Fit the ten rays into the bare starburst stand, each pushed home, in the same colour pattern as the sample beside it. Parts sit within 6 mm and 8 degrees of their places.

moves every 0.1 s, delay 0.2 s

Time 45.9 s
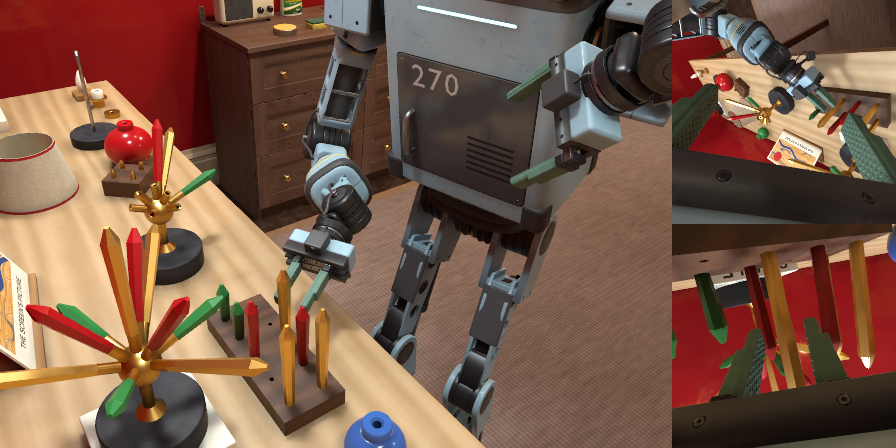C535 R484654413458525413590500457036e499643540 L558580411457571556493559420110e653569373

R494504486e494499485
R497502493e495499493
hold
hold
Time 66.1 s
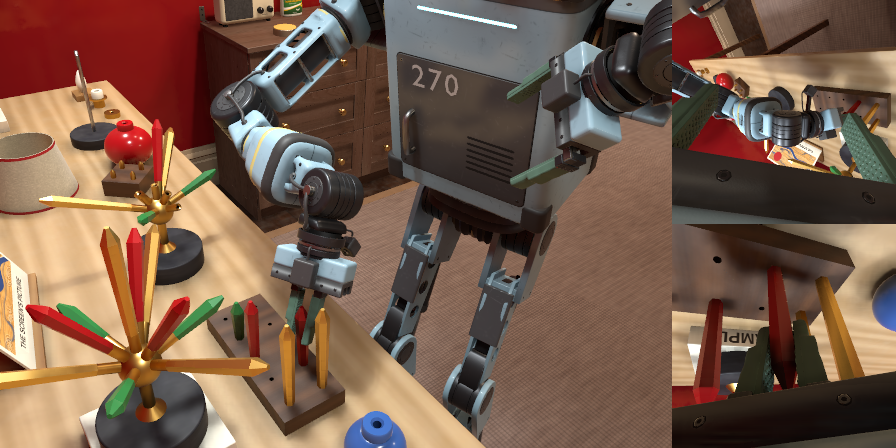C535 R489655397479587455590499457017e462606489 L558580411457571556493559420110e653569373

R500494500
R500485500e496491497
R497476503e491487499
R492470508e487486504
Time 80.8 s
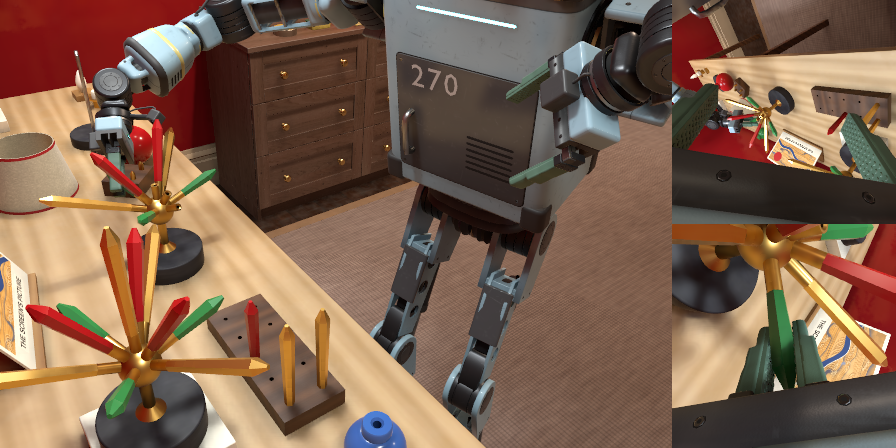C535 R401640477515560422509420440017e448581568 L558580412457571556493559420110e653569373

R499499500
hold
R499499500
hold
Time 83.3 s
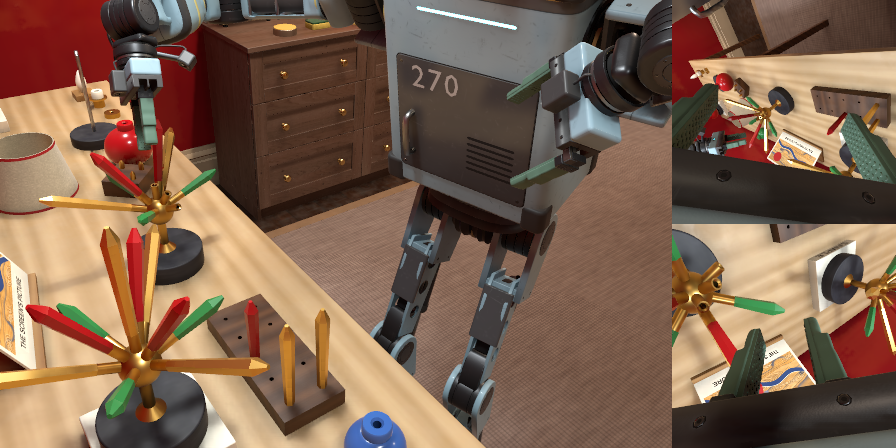C535 R426609461514581444551445434036e445573566 L558580411457571556493559420110e653570373

R534517464508490510500
R533517464507490510500
R533519465507490510500
R533520465507491510500
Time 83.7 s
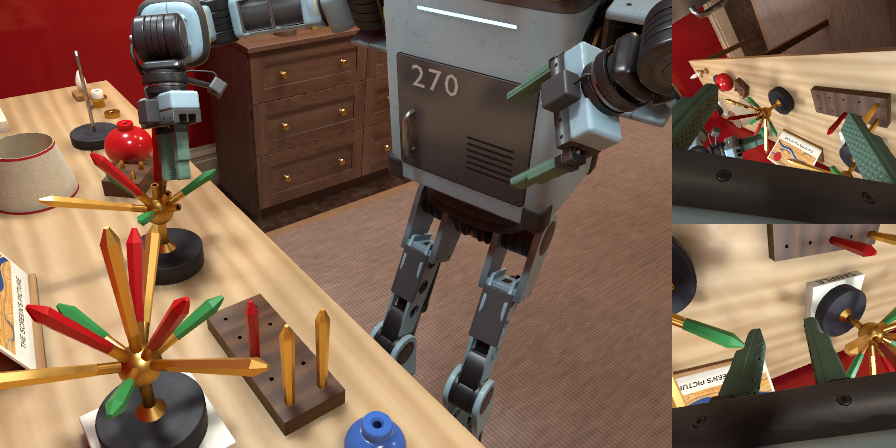C535 R441616444509589456568462438036e440580547 L558580411457571556493559420110e653569373

R532521465506491510500
R532521465506491510500e507508449
R532522466506492509500e510506448
R531522465506492509500e515507448
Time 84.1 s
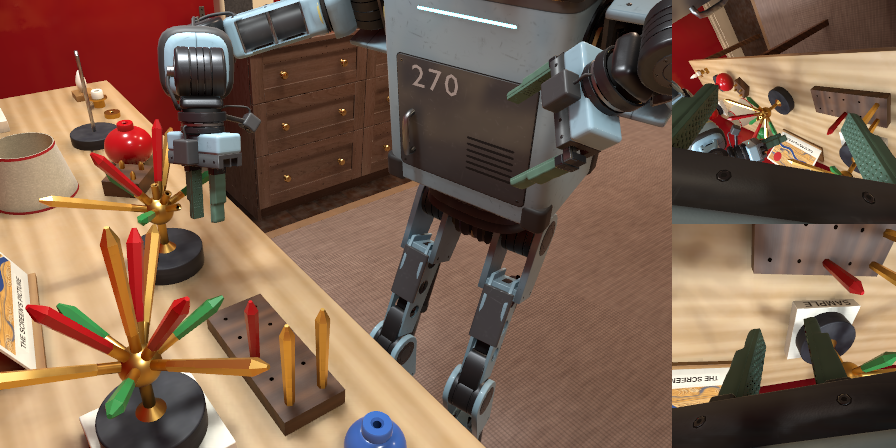C535 R455625429501594466581480445036e440586525 L558580411457571556493559420110e653569373

R530523465506492508500e519508450
R528520465504493507500e521505453
R520516472503496505500
R512509480501498503500
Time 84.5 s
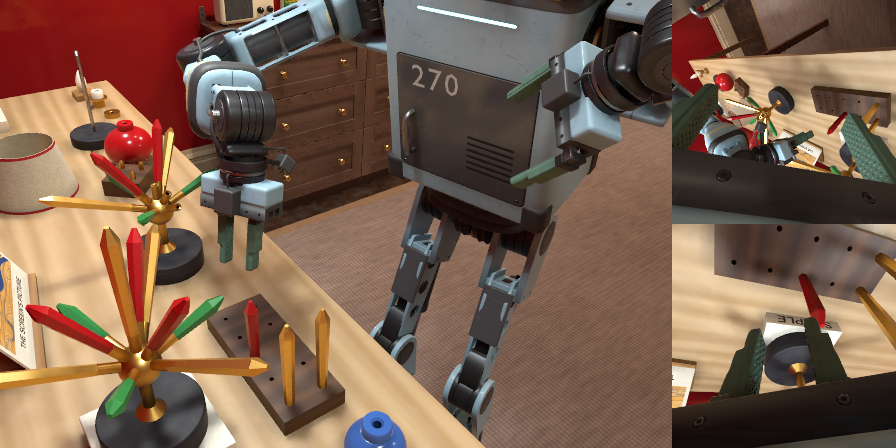C535 R468635413492596475589495454036e446589502 L558580411457571556493559420110e653569373

R505504490
R502501497
R500500500
hold
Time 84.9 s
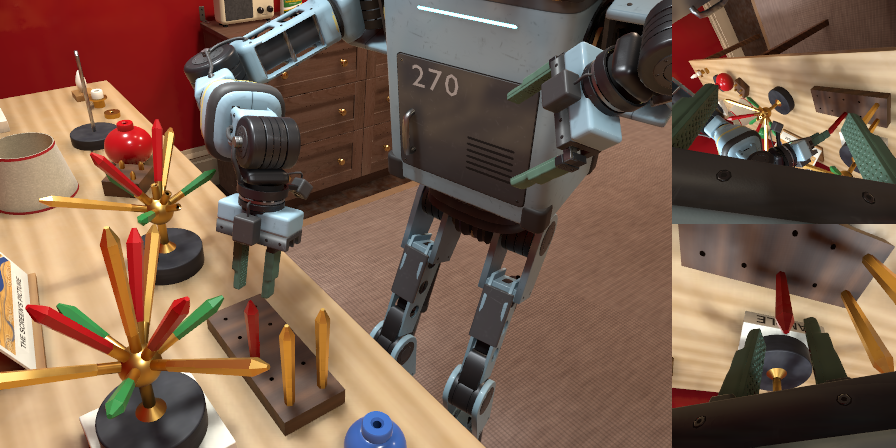C535 R473638406489596476590500457036e452590491 L558580411457571556493559420110e653569373

R499502499
R498513497
R497525494
R497532493
R497531492
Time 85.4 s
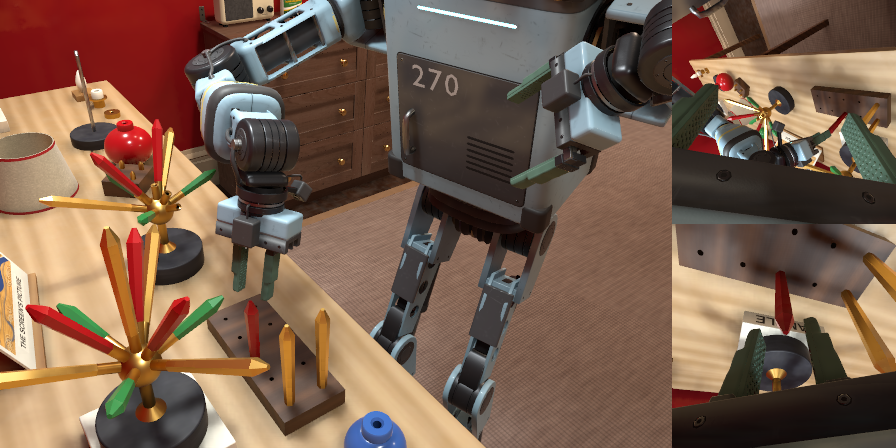C535 R472640405489596476590500457036e452591491 L558580411457571556493559420110e653569373

R498525494
R498516496500500500500
R499508498
hold
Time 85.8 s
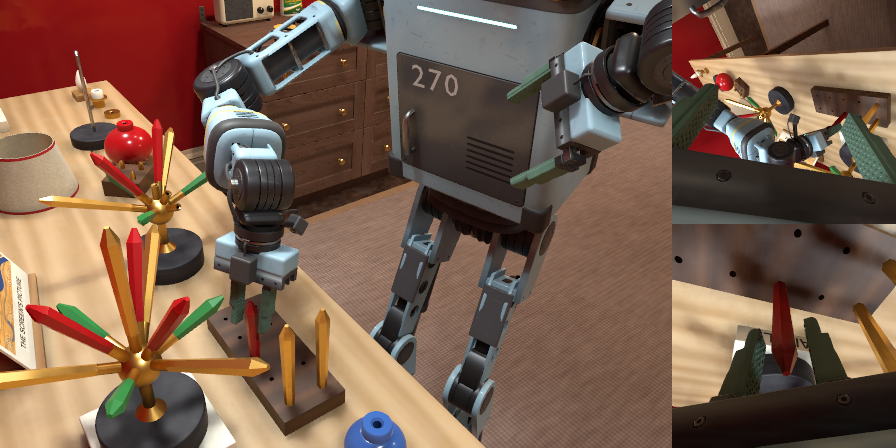C535 R471653402489597476590500457036e456597489 L558580411457571556493559420110e653569373

hold
hold
R500500501500500500464
hold
R500500500
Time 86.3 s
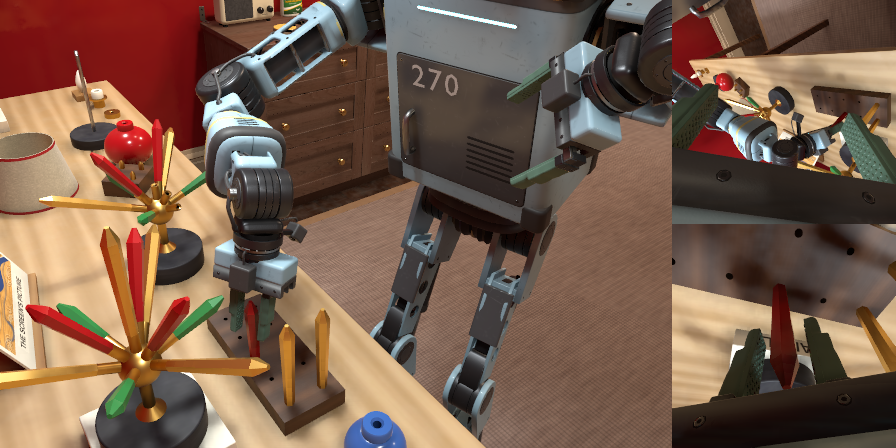C535 R471655402489597476590499457036e456597489 L558580411457571556493559420110e653569373

hold
R500495500
R500487500
R499478502
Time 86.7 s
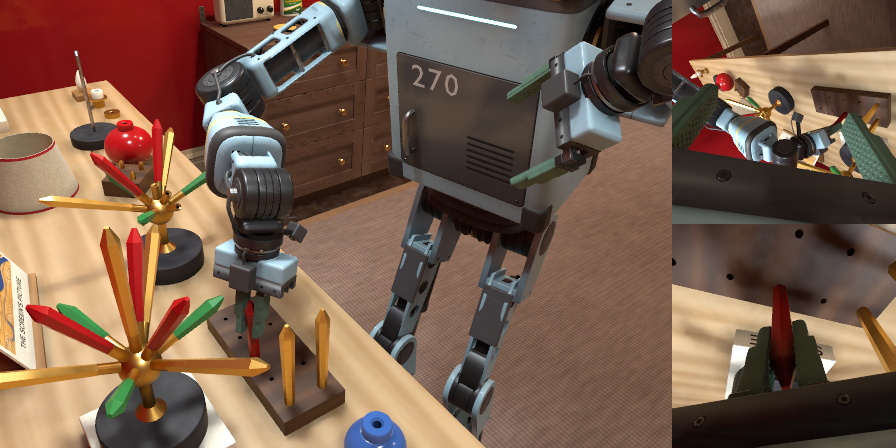C535 R471655402489597476590499457017e456597489 L558580411457571556493559420110e653569373

R498473507e490486505
R494476520502498502500
R488483536505494505500
R483488546507492507500
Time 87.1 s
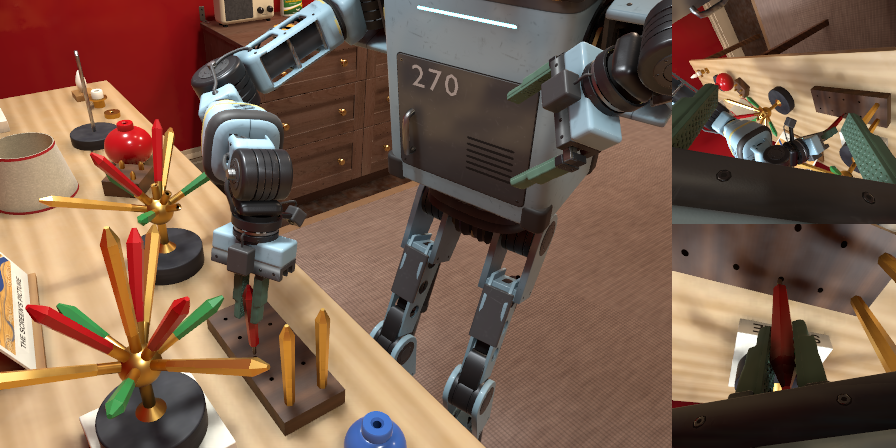C535 R471647403489596476590499457017e454594490 L558580411457571556493559420110e653569373

R480487548508490509500
R479486546509489510500
R479484543510489510500e485481526
R479481541510489510500e486479525
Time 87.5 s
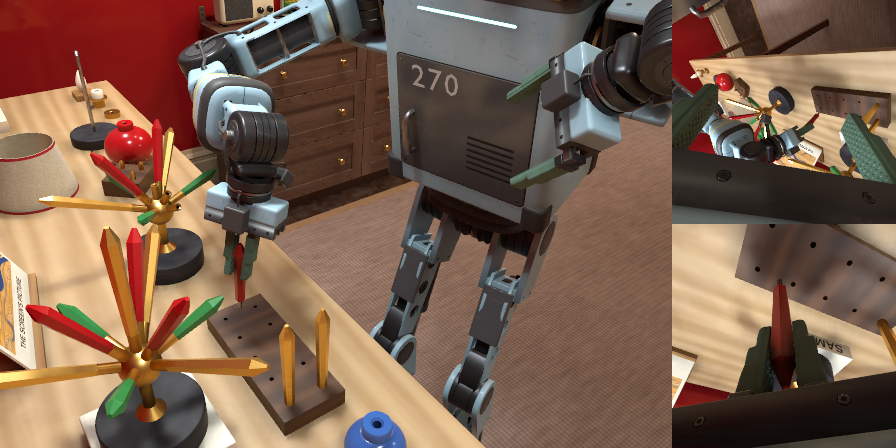C535 R464640421482597483594512468017e446589502 L558580411457571556493559420110e653569373

R478479540509489511500e488480526
R477477539509489511500
R476474537509489510500
R475471535509489510500
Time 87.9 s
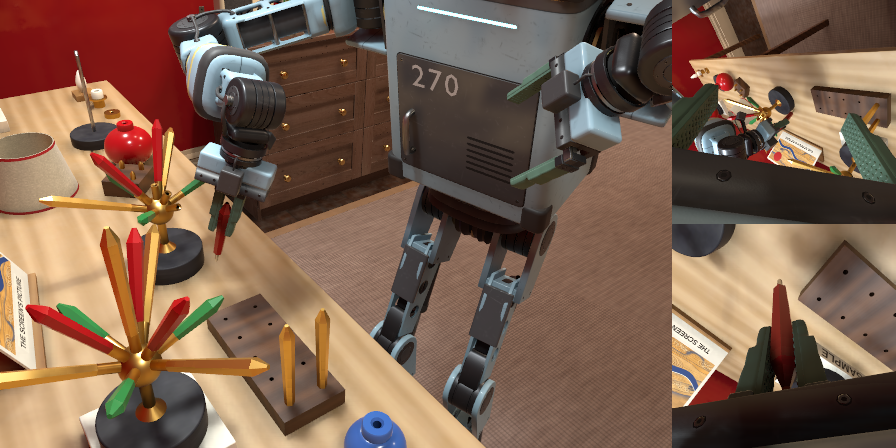C535 R455632439469595492594530487017e440581514 L558580411457571556493559420110e653569373

R474469534508490509500
R477473528507493507500
R483481519504496504500
R489489510
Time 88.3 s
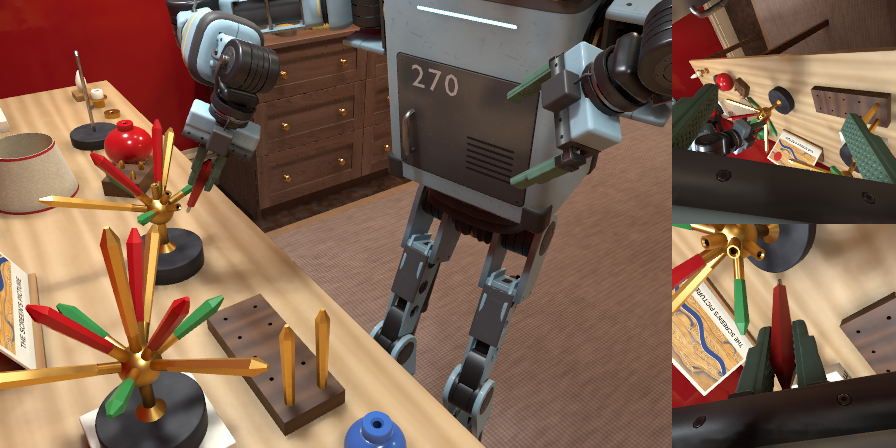C535 R445620455456590497590544506017e437572527 L558580411457571556493559420110e653569373

R495495504
hold
hold
hold
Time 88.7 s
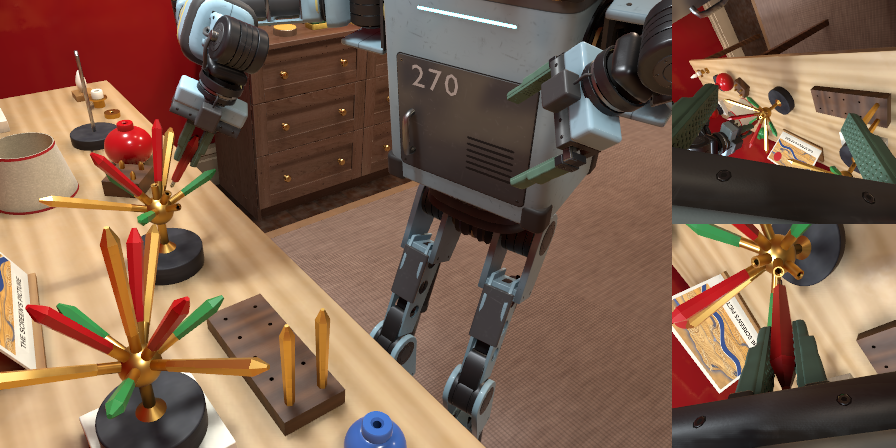C535 R440614461453588498588547511017e437569533 L558580411457571556493559420110e653569373

hold
R498504501
R496508502501500501500
R495509503
R495508502
R495508502
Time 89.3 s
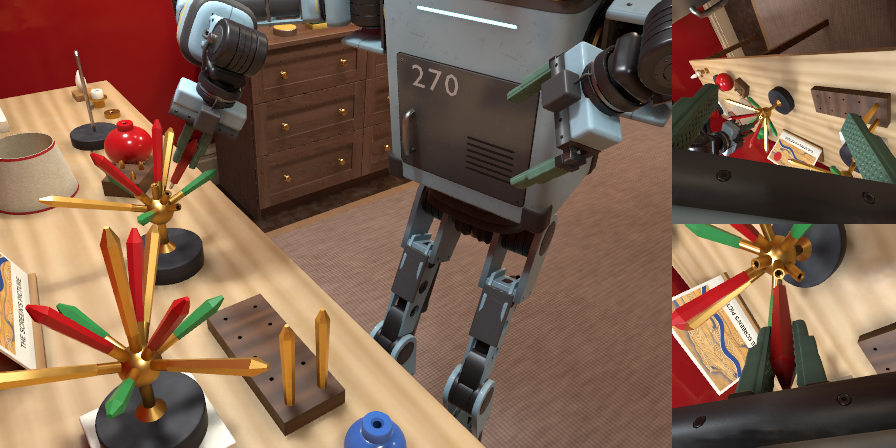C535 R439616461453588499587547511017e437570534 L558580411457571556493559420110e653569373

R496508502
R496507503
R495508503
R494510503
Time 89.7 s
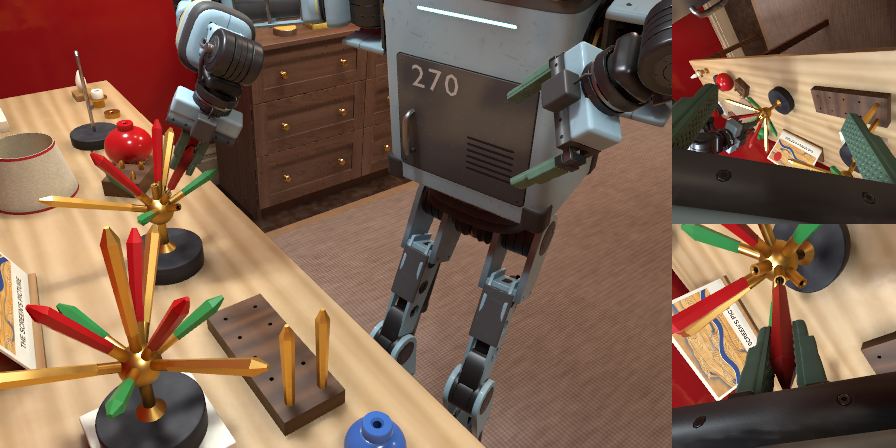C535 R437619462452588499587547512017e437571535 L558580411457571556493559420110e653569373

R493512503
R493512503
R493511503
R495508503
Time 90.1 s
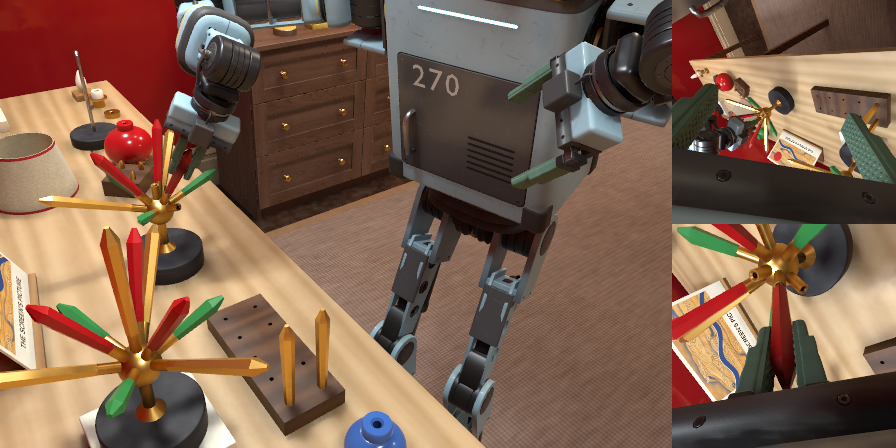C535 R435622463452588499587548512017e437572537 L558580411457571556493559420110e653569373

R495507502
R497504501500500499500e500497501
R499500500
R500499500
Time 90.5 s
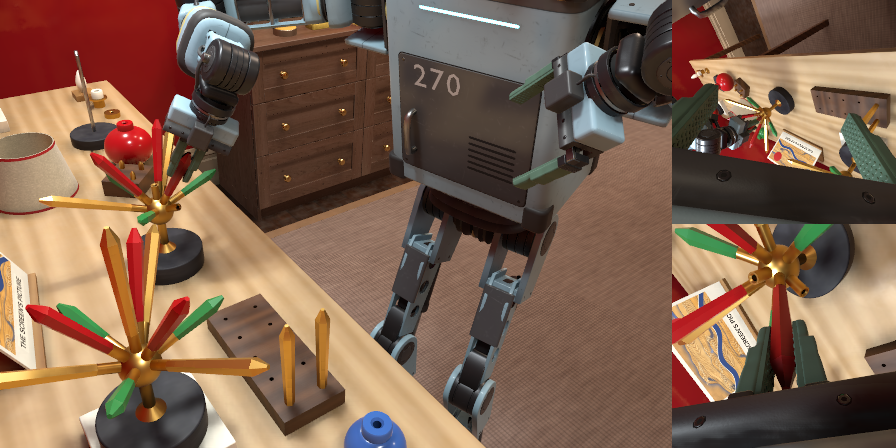C535 R435623463452588499587548512017e437573538 L559580411457571556493559420110e653569373

hold
hold
hold
R500499500500500501519
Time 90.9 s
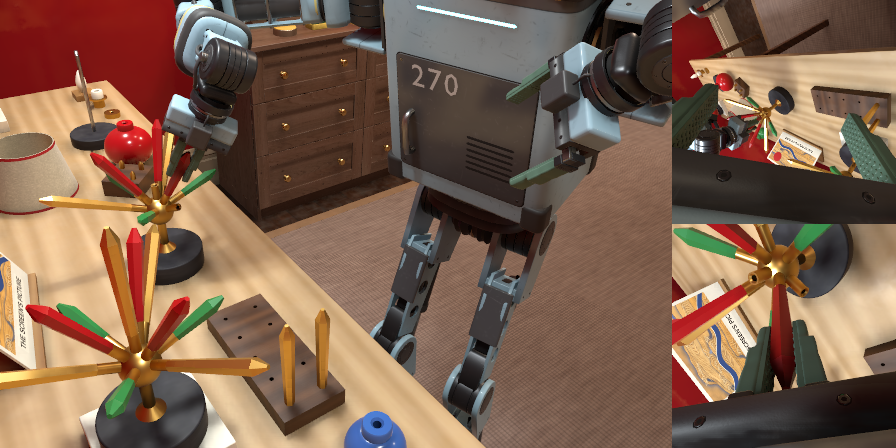C535 R435623464453588499588547512017e437572538 L558580411457571556493559420110e653569373

hold
hold
hold
R501499500
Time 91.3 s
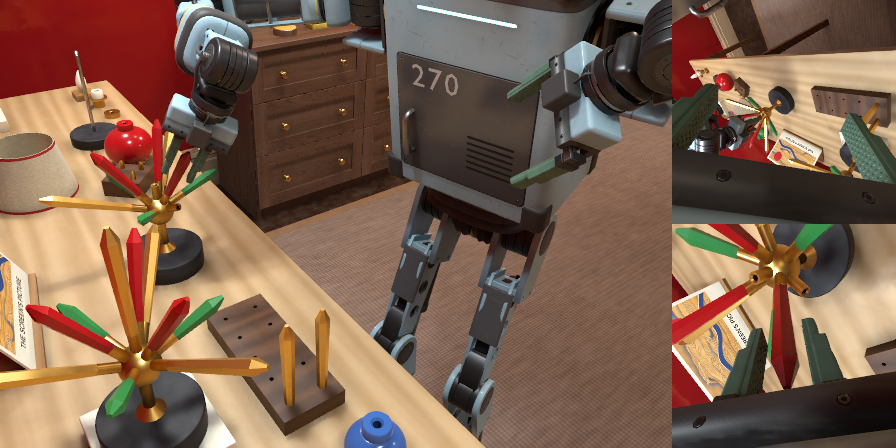C535 R435623464452588499587548511036e437571538 L558580411457571556493559420110e653569373

R504492500500500499500
R509483500
R517473500
R523467498499499499500
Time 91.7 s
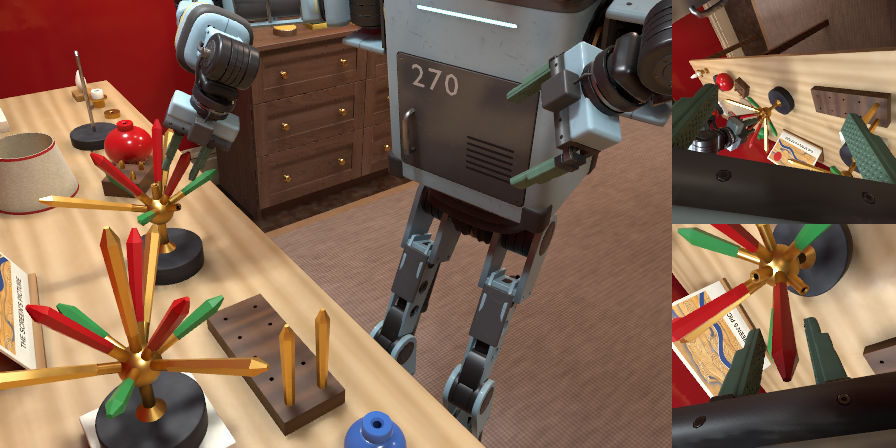C535 R436620464453588499588547511036e437571537 L558580411457571556493559420110e653569373

R527476490497496495500
R529492480494494492500
R530507472492492490500e500504486
R530516466491490488500e500508487
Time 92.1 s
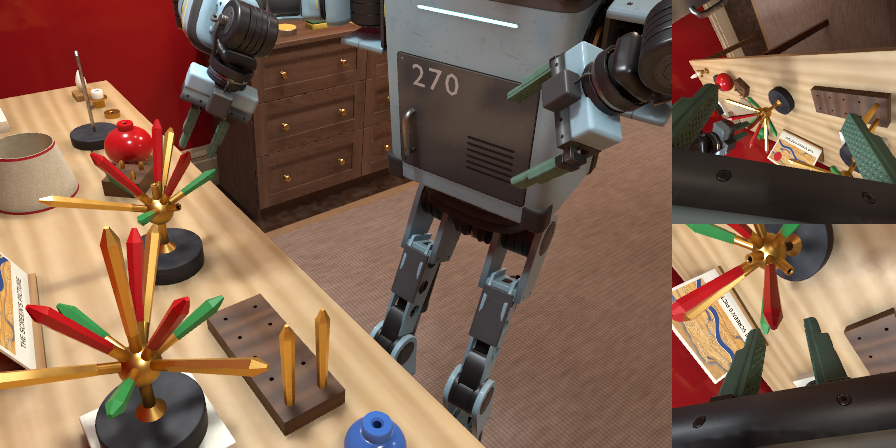C535 R446609461457590494589543513036e437567534 L558580411457571556493559420110e653569373

R529520464490489487500
R528521464489489487500
R527520464489489487500
R527520464490489488500
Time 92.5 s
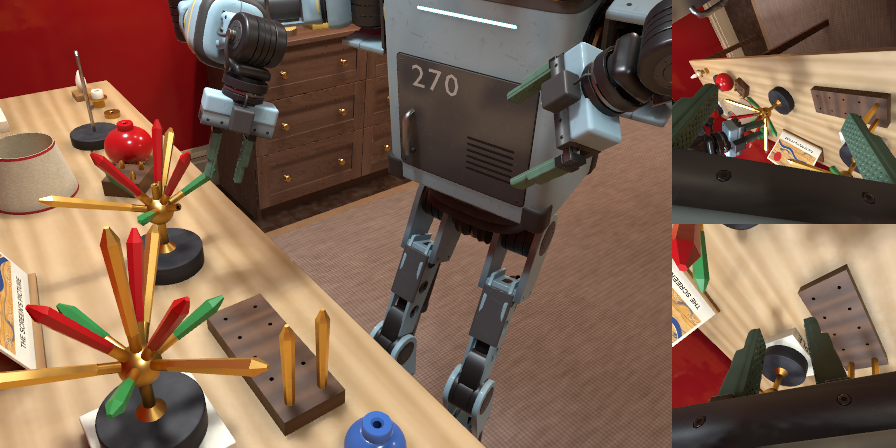C535 R459616446476594476593530522036e437571528 L558580411457571556493559420110e653569373

R527519464489489488500
R527518464489489487500
R527516464489489487500
R528515463489489487500e507517485
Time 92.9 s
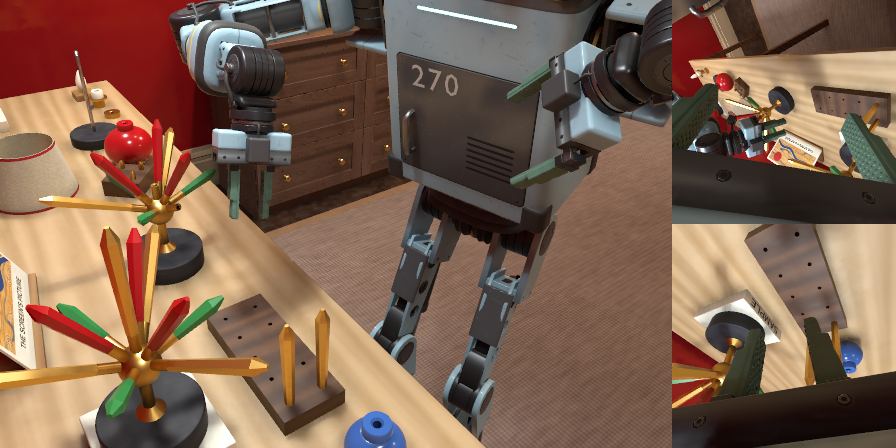C535 R471624430498591459593517533036e439579523 L558580411457571556493559420110e653569373

R528513463489489487500
R528510462490489488500
R530508459490490488500
R529505458490491488500
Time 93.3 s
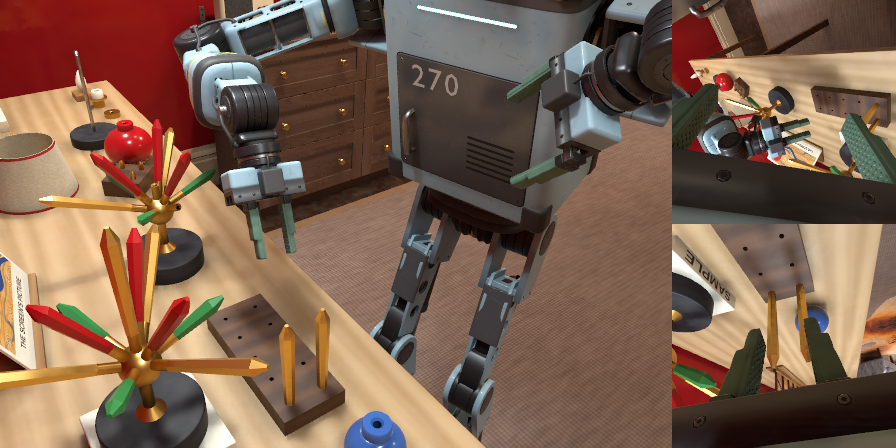C535 R482630414522582447588506546036e442587516 L558580411457571556493559420110e653569373

R522502465493493492500
R514500476496496496500
R506500487
hold
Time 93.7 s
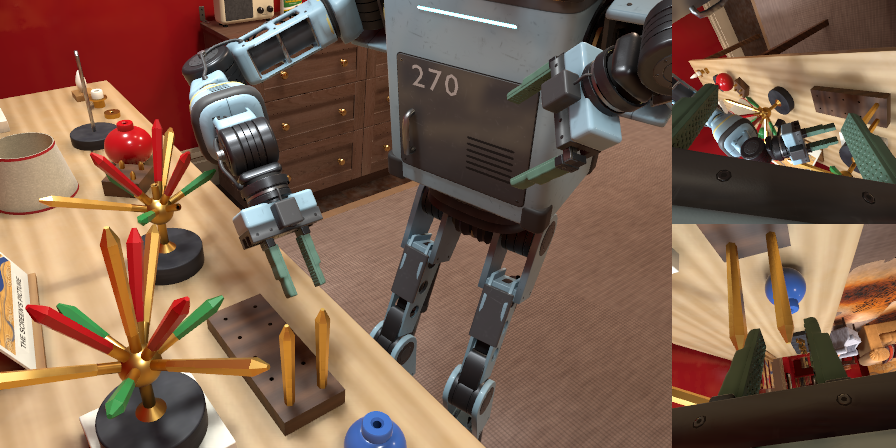C535 R493632398540571442583500556036e448595505 L558580411457571556493559420110e653569373

hold
R500500501
R501502499
R506510492
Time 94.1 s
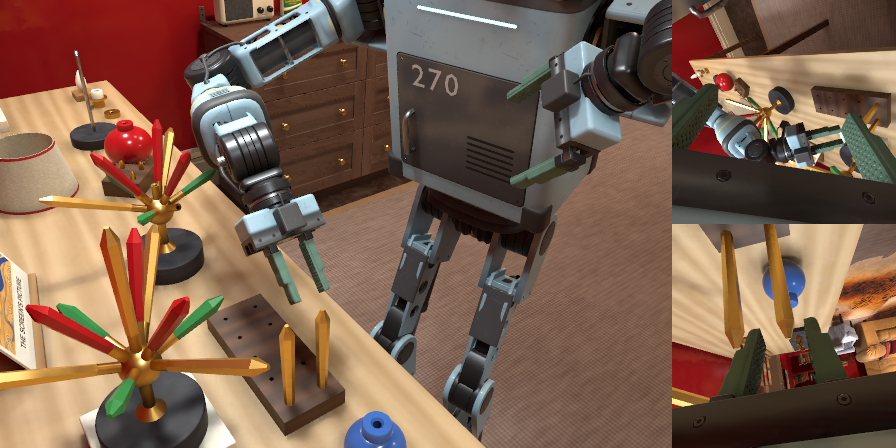C535 R494632396540570441582500557036e449596502 L558580411457571556493559420110e653569373

R511518485
R514523481
R513523481
R510519486
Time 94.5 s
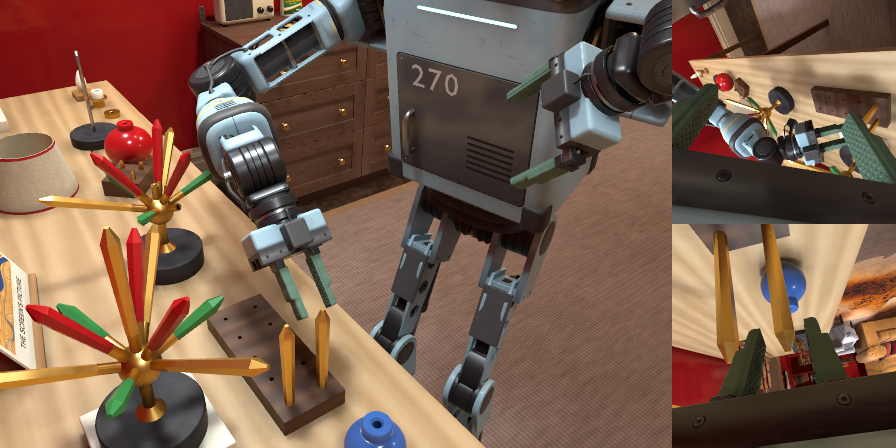C535 R497637391541570441582500557036e451598499 L558580411457571556493559420110e653569373

R507512491
R503505495
hold
hold
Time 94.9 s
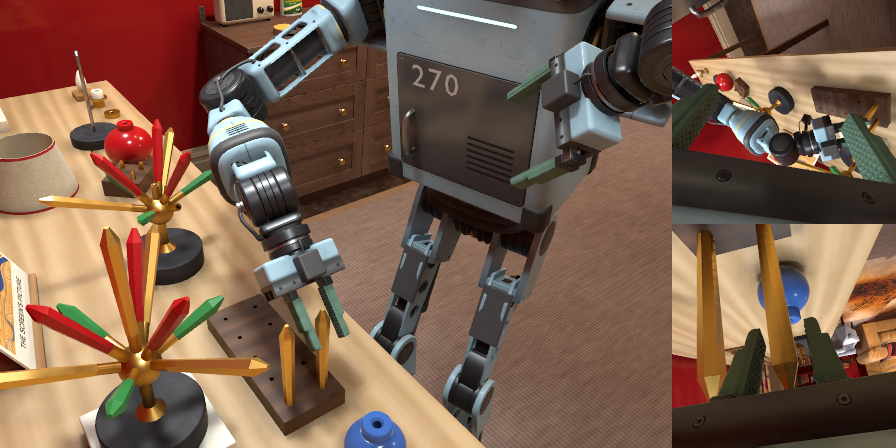C535 R501644386540570441582500557036e457602492 L558580411457571556493559420110e653569373

hold
R500500500500500500464
hold
hold
hold
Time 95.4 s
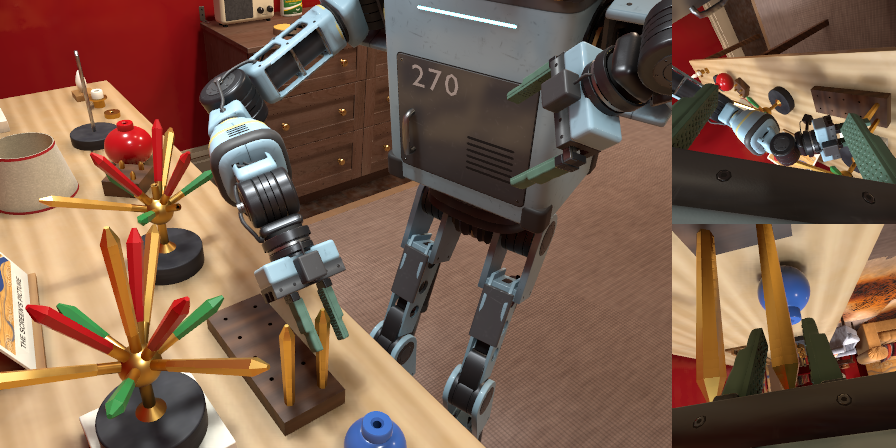C535 R501644385540570441583500556025e457602492 L558580411457571556493559420110e653569373

hold
hold
R500495500e497494499
R500486500
R497478503501499501500
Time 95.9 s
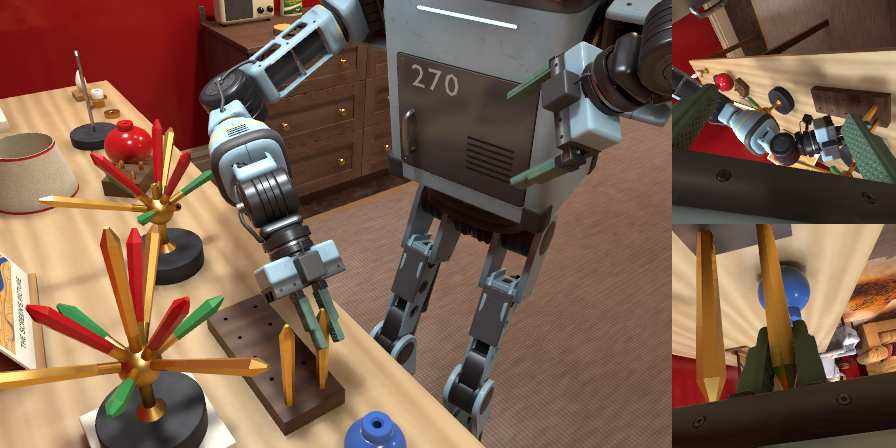C535 R501644385540570441583500556017e457602492 L558580411457571556493559420110e653569373

R492477510503498503500
R485482518506497507500
R479491526509495511500
R476498531512493513500
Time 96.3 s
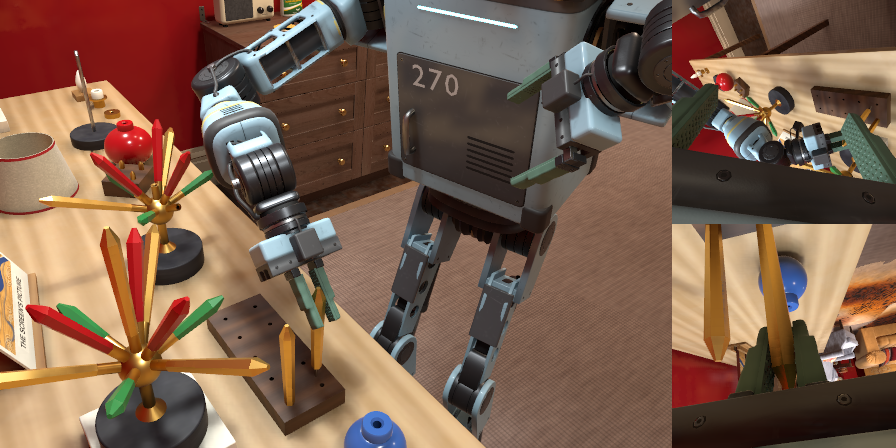C535 R498635388539573444581501558017e454597492 L558580411457571556493559420110e653569373

R476500532512493513500
R477500531512493513500
R478500532512493514500e490479505
R479499532512493514500
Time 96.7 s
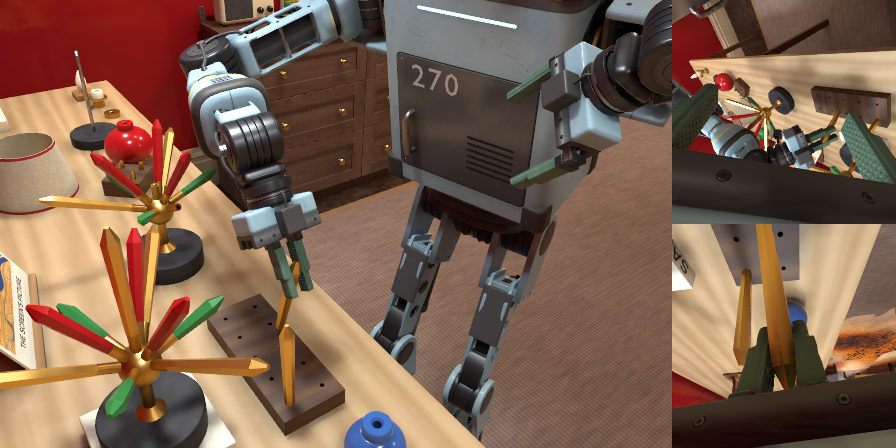C535 R489634402528587460575506566017e449588496 L558580411457571556493559420110e653569373

R479499531512493514500
R481499531512493513500
R482500532512494513500
R482500532512494514500
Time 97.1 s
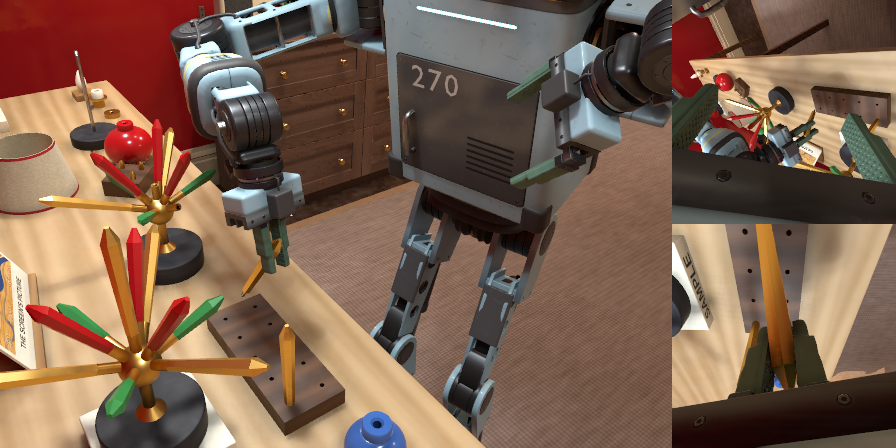C535 R480634415512597479566508575017e445580498 L558580411457571556493559420110e653570373

R482498532512493514500
R483498532512493513500
R484498533512493513500e497487504
R485498534511493514500e497487505
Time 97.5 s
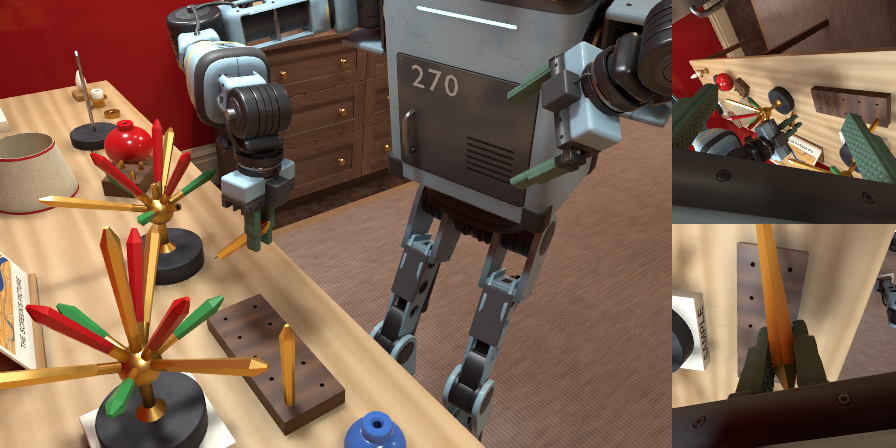C535 R472633430494600497557506582017e443575501 L558580411457571556493559420110e653569373

R484496536511494514500e496488507
R486496534510495511500
R489495526507496507500
R492495516504498504500
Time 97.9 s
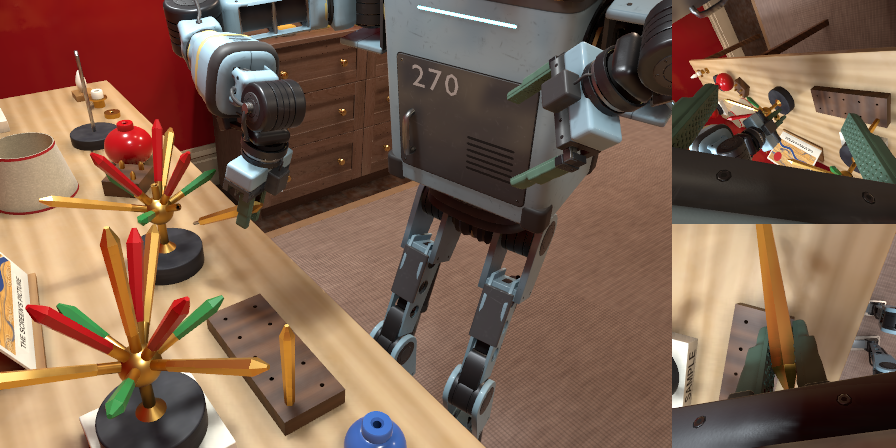C535 R466632445474596512548502588017e441570503 L558580411457571556493559420110e653569373

R497498507
hold
hold
hold
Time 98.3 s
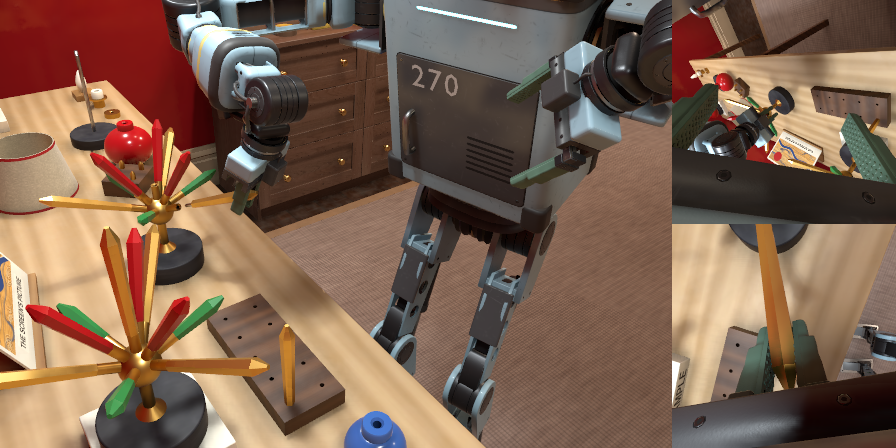C535 R463631451469594516545500589017e440568507 L558580411457571556493559420110e653569373

R500500500
R498501501
R494503503
R492504504
R492504504499500500500
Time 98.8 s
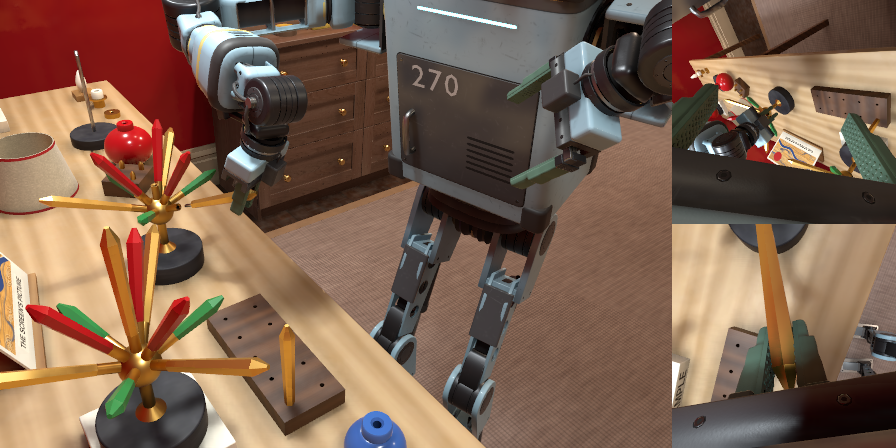C535 R463631451469594516545500589017e440568507 L558580411457571556493559420110e653569373

R493504504
R493504504
R493503503
R492503504
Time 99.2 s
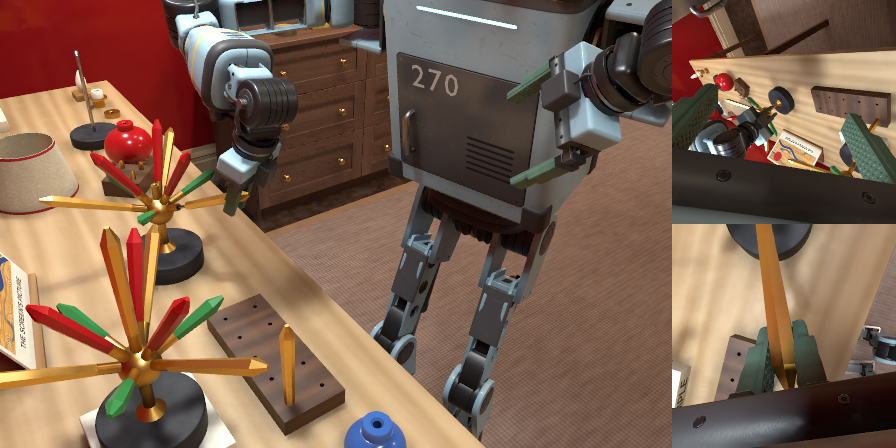C535 R459633453469594515546501589017e439569510 L558580411457571556493559420110e653569373

R490505505
R489506505
R487507506
R487508506
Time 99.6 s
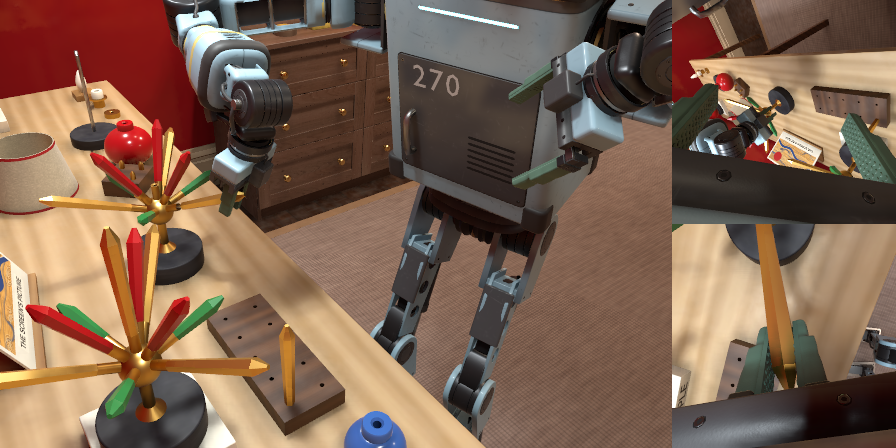C535 R457634454469594515545501589017e439569513 L558580411457571556493559420110e653569373

R489507506
R492504504
R495503502
R499501500
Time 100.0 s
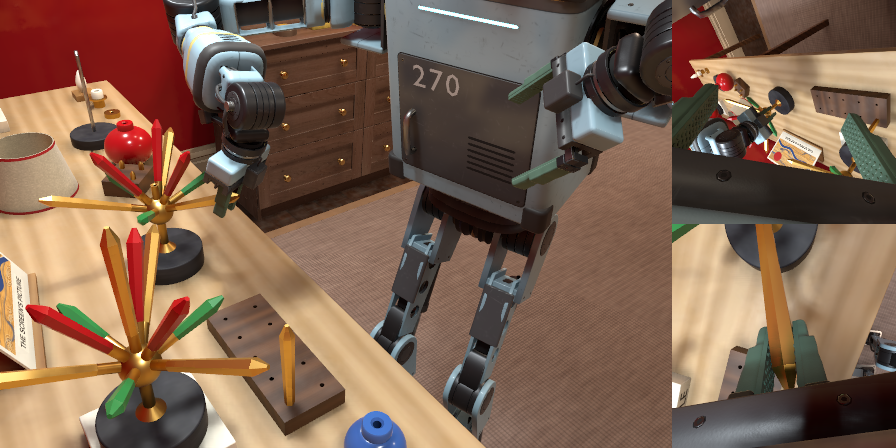C535 R455635455469594515545501589017e438570515 L558580411457571556493559420110e653569373

R501500500
hold
hold
R500500500
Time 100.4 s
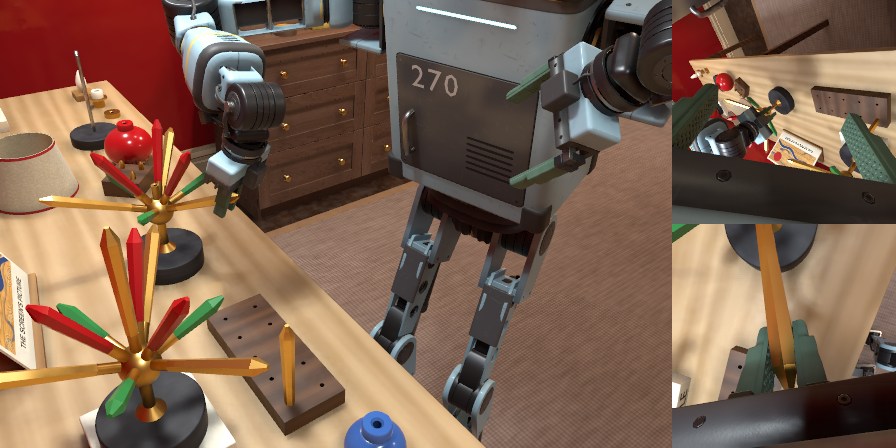C535 R455635455469594515545501589017e438570515 L558580411457571556493559420110e653570373

hold
R500500500500501500519
hold
hold
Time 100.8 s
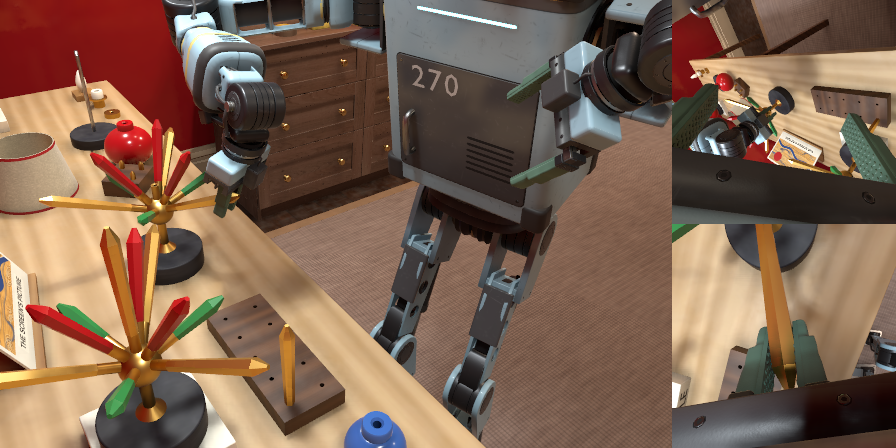C535 R455635455469594515546501589017e438570515 L558580411457571556493559420110e653569373

hold
R502495499
R505487498500499500500
R508475496500498500500
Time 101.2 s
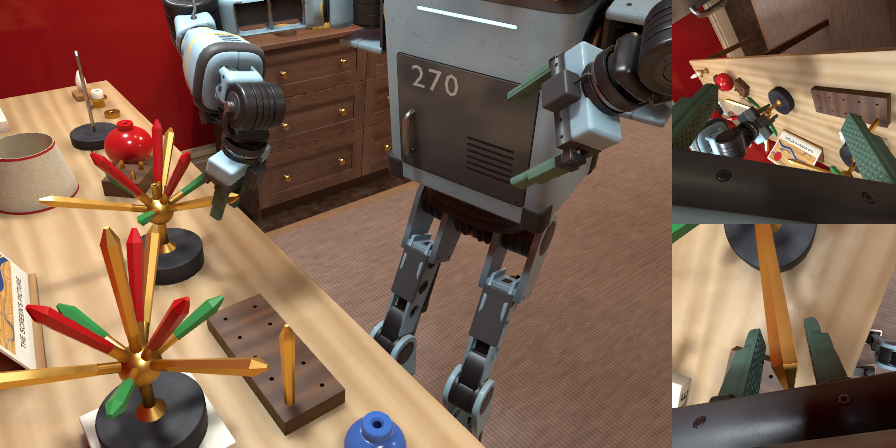C535 R455635455469594515546501589036e438570515 L558580411457571556493559420110e653569373

R511462494500497500500e501479493
R512461492500494501500
R511472490500488502500
R510487489500483502500
